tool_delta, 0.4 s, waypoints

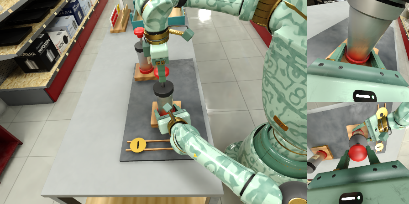R -21 387 482, 0 100 0, 4 0 -100, 48. L -21 577 482, -27 36 89, 96 0 29, 70. Base. Camera 1383, -9 73 67, 99 12 0

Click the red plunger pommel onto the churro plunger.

R499499503500500500527 L497500501500499500520 B500500500
